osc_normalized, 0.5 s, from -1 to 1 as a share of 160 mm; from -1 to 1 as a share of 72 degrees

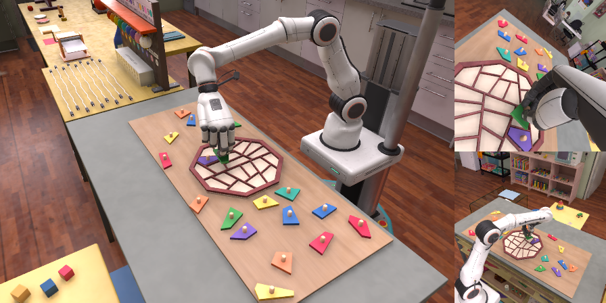R 626 -30 95, 3 -1 -100, 20 98 0, 2, tips 21 55 177, 34 79 178, 9 78 178, -14 58 87, -30 57 79. Base. Camera 1097 796 797, -41 -69 -60, -85 52 -1

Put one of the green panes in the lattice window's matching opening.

[-0.128, 0.344, -0.093, -0.003, 0.003, 0.310, 1.00, 0.000, 0.000, 0.000, 0.000, 0.000, 0.000, 0.000, 0.000, 0.000, 0.000, 0.000, 0.000, 0.000, 0.000, 0.000, 0.000, 0.000, 0.000]
